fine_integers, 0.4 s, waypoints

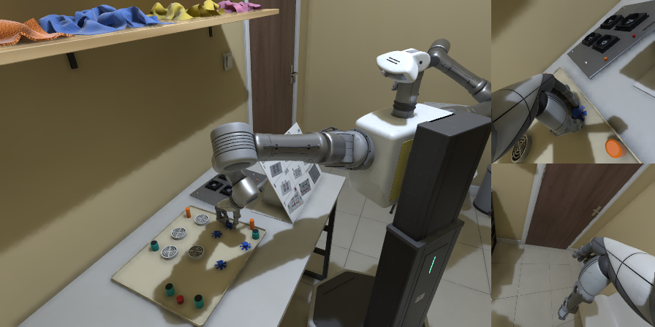R 427 -522 362, 0 0 -100, 100 0 0, 104, tips 9 -10 133, 25 112 135, 7 113 135, -11 113 131. L 328 521 26, 0 0 -100, -91 -42 0, 28, tips 15 -29 134, 26 -73 135, 7 -73 135, -11 -44 72. Base. Camera -539 856 819, 78 -38 -49, -46 -89 -5
42676,-52184,36213,-22202,-22199,10,10370,876,-995,13308,2490,11223,13492,653,11267,13535,-1139,11307,13135,32788,52097,2572,26458,-16924,-18,2762,1494,-2871,13446,2578,-7251,13550,668,-7255,13511,-1068,-4355,7178,0,0,0

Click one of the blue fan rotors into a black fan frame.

42687,-52190,36199,-22207,-22203,0,10370,877,-993,13309,2491,11221,13493,655,11266,13535,-1140,11305,13136,32738,52059,2436,26460,-16926,-34,2037,1594,-3371,13446,2578,-6801,13550,668,-6755,13511,-1068,-4357,7204,-4,11,-1
